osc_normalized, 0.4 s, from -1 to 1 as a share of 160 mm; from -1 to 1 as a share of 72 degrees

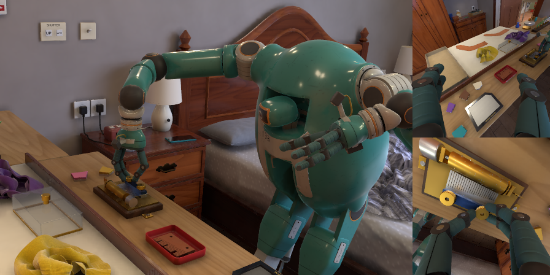R 487 -247 61, 1 1 -100, 48 -88 0, 16, tips 0 -17 145, 12 15 147, -12 16 146. L 445 309 306, 76 -50 -41, -61 -78 -17, 126, tips 0 75 145, 12 -74 147, -12 -74 147. Base. Camera 1176 919 630, -61 -73 -31, -78 62 7

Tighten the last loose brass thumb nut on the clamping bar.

[0.005, -0.006, -0.001, -0.002, 0.007, -0.707, 0.99, 0.000, 0.006, 0.000, 0.000, 0.000, 0.000, 0.000, -0.006, 0.000, 0.000, 0.000, 0.000, 0.000, 0.000, 0.000, -1.00, 0.000, 0.000, 0.000, 0.000, 0.000, 0.000, 0.000, 0.000, 0.000, 0.000, 0.000, 0.000]
